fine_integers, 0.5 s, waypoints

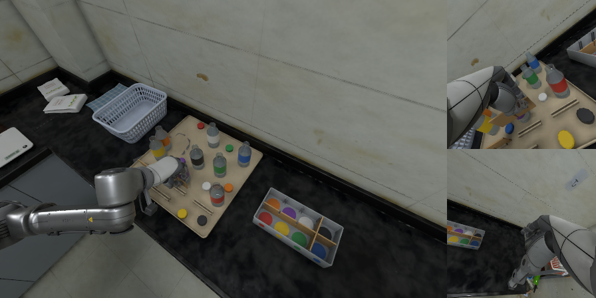R 631 -151 1206, 0 0 -100, 100 0 0, 104, tips 9 -10 133, 25 112 135, 7 113 135, -11 113 131. L 506 415 886, 18 6 -98, -93 -30 -19, 0, tips 18 -44 134, 18 -58 135, 7 -47 70, -11 -45 61. Base. Camera 451 71 1470, 33 50 -80, 81 -58 -3
63109,-15073,120631,-22206,-22217,40,10370,877,-987,13310,2490,11223,13493,653,11267,13535,-1138,11307,13135,50565,41505,88585,-24111,17584,-1717,0,1752,-4411,13367,1777,-5752,13486,714,-4748,6966,-1091,-4511,6106,0,0,0

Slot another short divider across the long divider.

63128,-15073,120629,-22196,-22208,25,10370,878,-985,13311,2491,11221,13493,655,11266,13535,-1140,11305,13136,54471,35133,95936,-21951,20562,-1758,0,2125,-7673,11713,2453,-2677,11739,712,-4843,6761,-1091,-4711,6006,-6,2,2
